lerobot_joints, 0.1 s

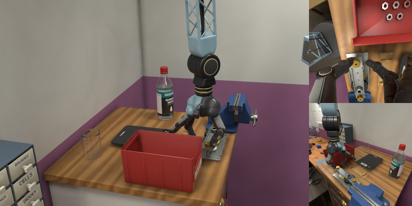R joints 16 52 -3 131 -46 -3 53, 472 -140 78, -1 0 -100, 91 -41 -1, 35, tips 0 -33 177, 30 125 157, 0 25 178, -30 124 157. Torso joints 804. Camera 588 925 643, 5 -93 -36, -100 -3 -5
{"j1.pos": 15.7, "j2.pos": 52.1, "j3.pos": -3.2, "j4.pos": 131.0, "j5.pos": -46.3, "j6.pos": -3.4, "j7.pos": 52.7, "grip.pos": 23, "thumb_x.pos": 0.0, "thumb_y.pos": -33.1, "thumb_z.pos": 176.8, "index_x.pos": 30.3, "index_y.pos": 125.1, "index_z.pos": 156.6, "middle_x.pos": 0.0, "middle_y.pos": 25.5, "middle_z.pos": 178.2, "ring_x.pos": -30.3, "ring_y.pos": 124.4, "ring_z.pos": 157.0, "t1.pos": 804.4}

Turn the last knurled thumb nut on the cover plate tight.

{"j1.pos": 11.4, "j2.pos": 52.4, "j3.pos": -5.7, "j4.pos": 132.5, "j5.pos": -44.0, "j6.pos": -6.4, "j7.pos": 53.3, "grip.pos": 16, "thumb_x.pos": 0.0, "thumb_y.pos": -22.1, "thumb_z.pos": 174.8, "index_x.pos": 30.3, "index_y.pos": 124.9, "index_z.pos": 156.7, "middle_x.pos": 0.0, "middle_y.pos": 25.7, "middle_z.pos": 178.2, "ring_x.pos": -30.3, "ring_y.pos": 124.4, "ring_z.pos": 157.0, "t1.pos": 804.2}
